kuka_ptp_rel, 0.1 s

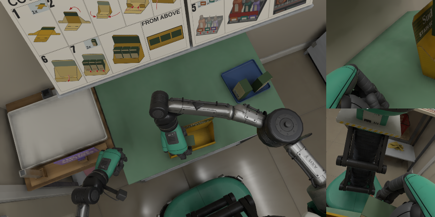R joints 96 -3 -88 56 118 -113 -90, 417 44 213, 0 -33 -94, -95 29 -10, 29, tips 15 22 125, 24 66 125, 6 67 125, -10 42 56, -22 42 51. L joints 54 83 -64 111 109 -37 -19, 460 260 121, -4 -30 -95, -83 55 -14, 0, tips 21 -44 80, 18 -47 124, 6 -44 74, -10 -40 66, -23 -39 60. Torso joints 271. Base. Camera 327 168 1134, 24 -11 -97, -42 -91 0

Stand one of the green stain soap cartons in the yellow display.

R: PTP_REL {A1 0.10, A2 -1.02, A3 -0.60, A4 -0.71, A5 -0.39, A6 -0.35, A7 -1.12}
R: GRIP(14.7)
L: PTP_REL {A1 0.07, A2 -0.11, A3 -0.01, A4 0.06, A5 -0.33, A6 -0.04, A7 0.34}
